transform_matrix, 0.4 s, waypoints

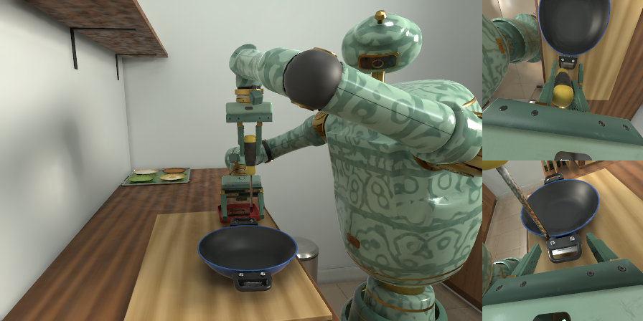R 439 -81 81, 14 81 -57, 98 -17 -1, 88. L 425 -60 257, -2 -1 -100, 96 -29 -1, 29. Base. Camera 621 698 384, -22 -96 -19, -97 22 -1
right matrix: 0.106 0.985 0.139 0.439 0.559 -0.175 0.811 -0.081 0.822 -0.008 -0.569 0.081; gripper: 0.088
left matrix: 0.294 0.956 -0.018 0.425 0.956 -0.294 -0.013 -0.060 -0.018 -0.013 -1.000 0.257; gripper: 0.029
base: 0.000 0.000 0.000

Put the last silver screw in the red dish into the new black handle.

right matrix: 0.106 0.984 0.140 0.441 0.559 -0.175 0.810 -0.066 0.822 -0.008 -0.569 0.071
left matrix: 0.294 0.956 -0.017 0.427 0.956 -0.294 -0.013 -0.057 -0.017 -0.013 -1.000 0.249; gripper: 0.019
